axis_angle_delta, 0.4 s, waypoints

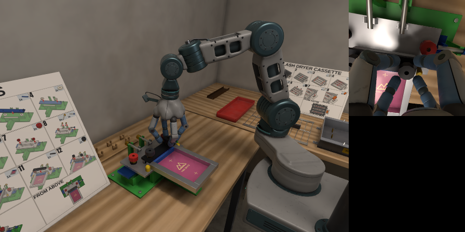R 473 125 124, 0 0 -100, -59 -81 0, 41, tips 0 -30 158, 30 0 157, 0 30 157, -30 0 157. Base. Camera 78 683 551, 50 -75 -44, -82 -57 5

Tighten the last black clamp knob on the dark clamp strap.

position: 0.0 0.0 0.4; rotation: 0.00 0.00 1.00 40.0; gripper: 4.1; thumb: 0.0 0.1 0.0; index: 0.0 0.0 0.0; middle: 0.0 0.0 0.0; ring: 0.1 0.0 0.0
base: 0.0 0.0 0.0
